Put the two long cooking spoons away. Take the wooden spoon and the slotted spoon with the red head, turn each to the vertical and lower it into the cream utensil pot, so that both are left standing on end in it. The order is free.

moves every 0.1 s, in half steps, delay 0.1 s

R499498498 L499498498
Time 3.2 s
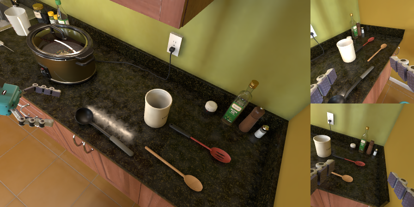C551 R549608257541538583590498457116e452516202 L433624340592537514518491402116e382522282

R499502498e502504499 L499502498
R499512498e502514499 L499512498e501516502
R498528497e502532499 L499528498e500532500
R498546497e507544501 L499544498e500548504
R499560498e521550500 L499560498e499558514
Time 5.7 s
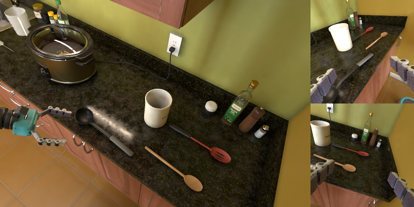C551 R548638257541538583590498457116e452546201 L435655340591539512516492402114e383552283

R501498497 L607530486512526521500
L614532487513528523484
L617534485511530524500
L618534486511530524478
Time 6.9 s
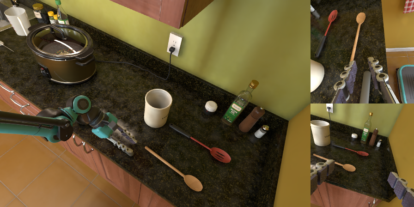C551 R549638257541538583590498457116e451546202 L496674334565573480463507407029e416560289

L614532487512528521500
L608530488511526519500
L593526489510522517500
L576520492510520513500
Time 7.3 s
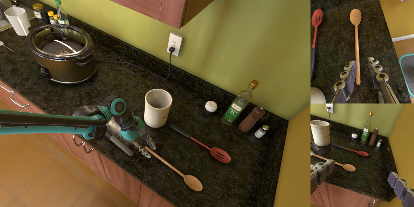C551 R549638257541538583590498457116e451546202 L516680332551582475447507415029e428568291

L545510495507512508500
L521502497
L502498499
hold
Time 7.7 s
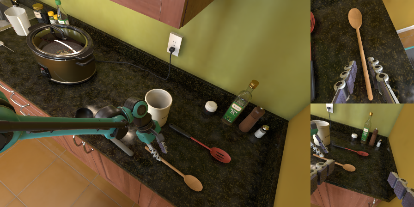C551 R549638257541538583590498457116e451546202 L524683332544586475441507420029e433571291

hold
hold
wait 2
L496494500
hold
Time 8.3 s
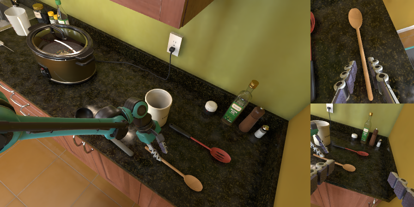C551 R549638257541538583590498457116e452546202 L524683332545586475441507420029e433571291

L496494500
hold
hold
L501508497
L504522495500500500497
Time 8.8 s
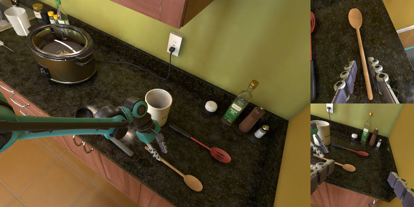C551 R549638257541538583590498457116e452546202 L523683332545586475441507420029e432571291

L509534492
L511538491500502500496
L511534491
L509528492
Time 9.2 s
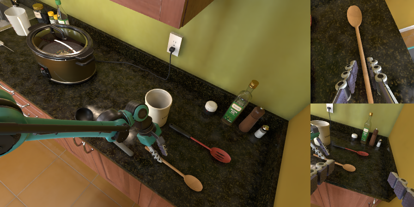C551 R549638257541538583590498457116e452546202 L525688331545586475441507420025e435573292

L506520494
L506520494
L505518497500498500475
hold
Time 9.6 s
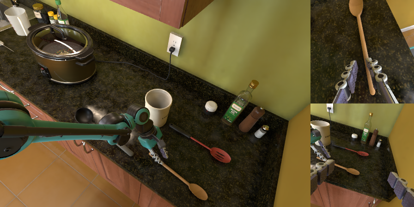C551 R548638256541538583590498457116e452546202 L526691330545586474440507420021e438576293

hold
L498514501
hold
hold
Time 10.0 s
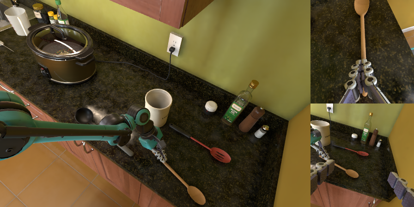C551 R549638256541538583590498457116e452546202 L527691330545585474441507420000e437576293

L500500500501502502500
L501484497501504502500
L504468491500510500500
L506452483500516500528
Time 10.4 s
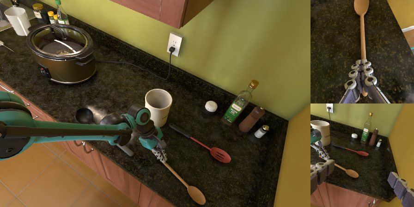C551 R549639257541538583590498457116e452546202 L527690330544586473440506420000e437575293

L508450477502522499500
L510460476502524499500
L509476483
hold
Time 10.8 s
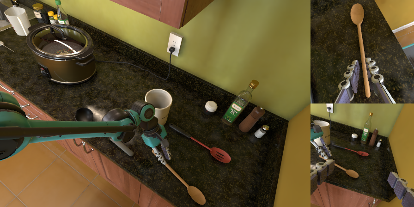C551 R549638256541538583590498457116e451546202 L529683326541586469431507428028e437573291

L501496497500502500500
hold
hold
L497496499
hold
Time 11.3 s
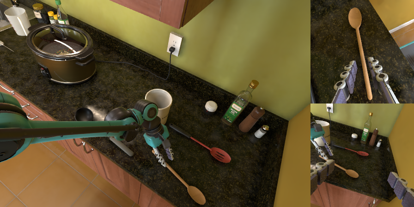C551 R549638257541538583590498457116e451546202 L530683325540586468429507430028e437574291

hold
L501508497
L503520494500500500497
L509532491
L510538490500502500496
L510534490
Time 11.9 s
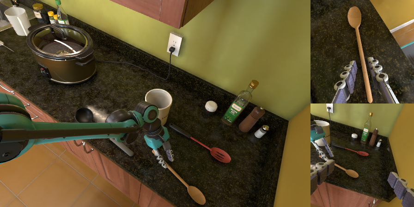C551 R549638257541538583590498457116e452546202 L531687325540586468429507430024e439576291

L507528492
L505520493
L503514494
L503508496
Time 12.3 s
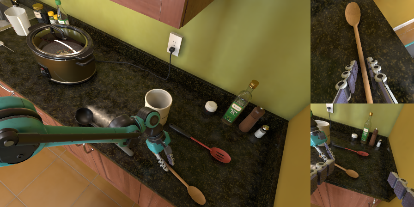C551 R549638257541538583590498457116e451546202 L532692323540586467428507430024e441579292

hold
hold
L497498499499498498476
hold
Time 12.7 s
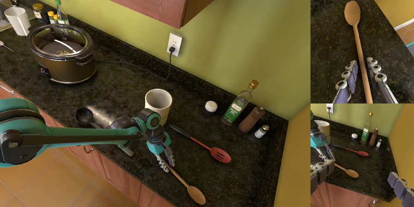C551 R549638256541538583590498457116e452546202 L533693323540586467428507430024e442580292

hold
L497498499500500500500
hold
hold
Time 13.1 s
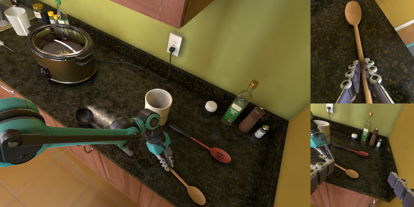C551 R549638257541538583590498457116e452546202 L533693323540586467429507430011e442580292

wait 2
L498480501
L497462504504500503500
L496438509508502507500
L494424517515502510500
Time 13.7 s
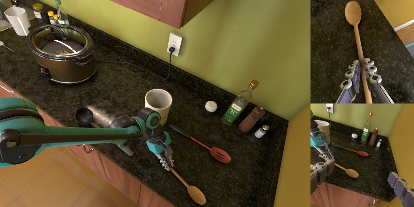C551 R549638257541538583590498457116e451546202 L533691323540586468429506430011e441578292

L492412527522504515500
L491408537530504520500
L491406542534506524500
L490406544537506525500
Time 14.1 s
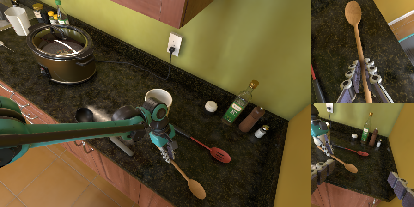C551 R549638257541538583590498457116e452546202 L532678327531592477427508432011e437572287

L490404544539506524500
L491404546539506524500
L491404546540506526500
L491404546538504527500
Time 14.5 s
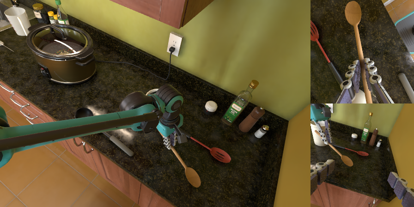C551 R549638257541538583590498457116e452546202 L531662335516599496423510437011e436568281

L490404544538504527500
L490404547540506526500
L490404547540506526500
L490406547540506526500
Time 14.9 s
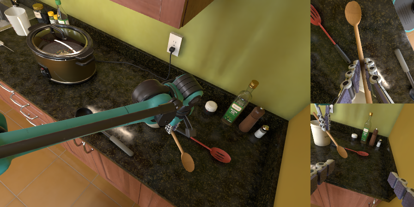C551 R549638257541538583590498457116e451546202 L530646343500598518419511442011e437567278

L490406544537506525500
L490408544538506527500
L491410546538506527500
L491412546540506526500
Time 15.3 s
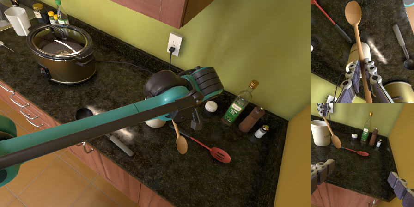C551 R549638257541538583590498457116e451546202 L528631351487591539416510447011e441570277

L491414546540506526500
L490416544540506526500
L490422544540504526500
L491428546540504526500
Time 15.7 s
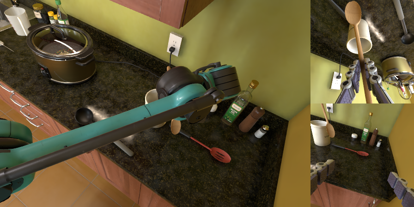C551 R549638257541538583590498457116e451546202 L527615359474575560412508453011e447575276

L491438546540506526500
L491450546539506529500
L490468544538506527500
L492482543535504526500
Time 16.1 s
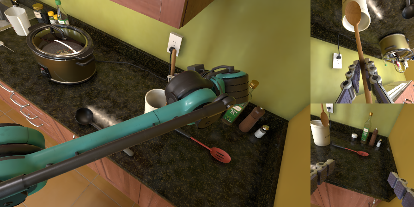C551 R549638257541538583590498457116e451546202 L526605366467558574410504456011e449577276

L494496538531504522500
L493504529524504519500
L494506517516502512500
hold
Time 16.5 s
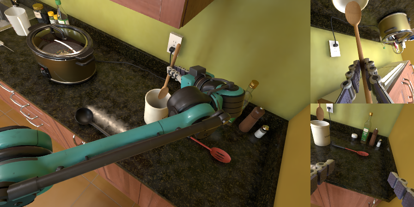C551 R549638257541538583590498457116e451546202 L525604373462538584409499459011e451579277

L497498502503500501500
hold
hold
L493514504496500497500
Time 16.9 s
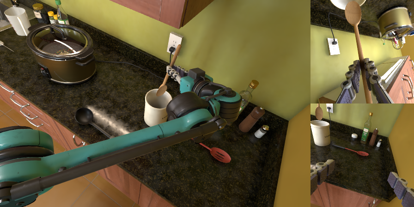C551 R549638257541538583590498457116e451546202 L525605374461534586409498459011e451580277

L490534510494500497500
L486558519489500492500
L482574526486500492500
L478582535482500489500
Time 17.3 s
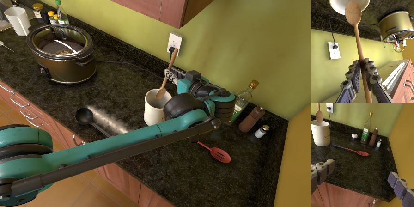C551 R549638257541538583590498457116e451546202 L524613377462540584409499459011e450580279

L473584542478500489500
L472582548476500486500
L469582552474500487500
L471578551474502487500
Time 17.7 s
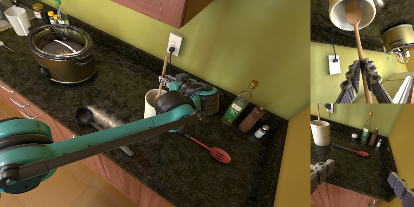C551 R549638257541538583590498457116e451546202 L520626384465551579409500459011e449580282

L470576549475502489500
L475566541480500488500
L480554534483500491500
L484542525487500493500
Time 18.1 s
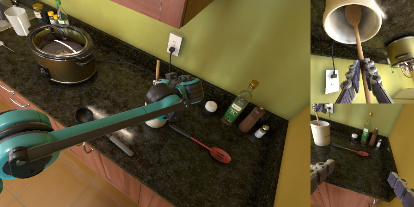C551 R549638257541538583590498457116e451546202 L516640392469563571409501460011e447582288

L487530519490500494500
L489522513
L491516509495500496500
L493510504
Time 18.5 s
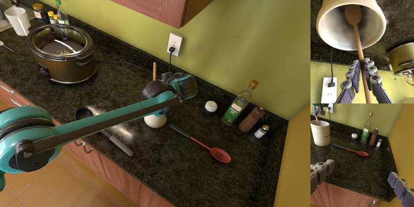C551 R549638257541538583590498457116e451546202 L514646395471568568409502459011e446584291

hold
L496498500
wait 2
L497496499500500500529
hold
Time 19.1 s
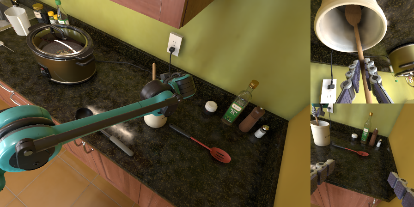C551 R549638257541538583590498457116e451546202 L514647396472568567409502460011e446584292

hold
hold
hold
hold
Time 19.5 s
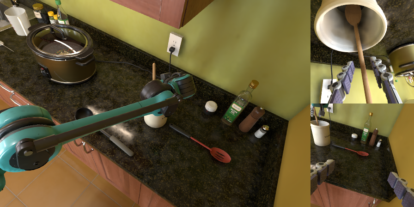C551 R549638257541538583590498457116e451546202 L514647396472568567409502460040e446584292

L500490491
L507474475
L518462458496498497500
L530458444492496493500
L541468438485494485497
